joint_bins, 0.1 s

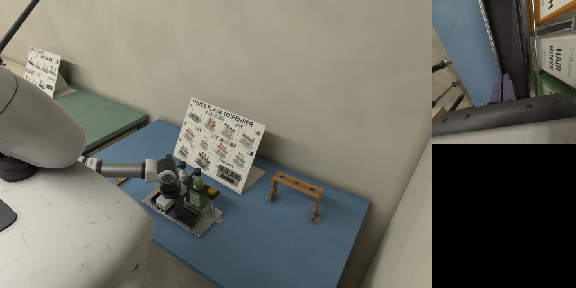R joints -88 96 98 133 95 78 46, 583 145 39, 8 3 -100, 100 -1 8, 2. Torso joints 628. Base. Camera 72 -424 852, 67 49 -56, 59 -81 -1

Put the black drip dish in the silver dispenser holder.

128 127 129 128 129 127 128 0 128 128 128 128
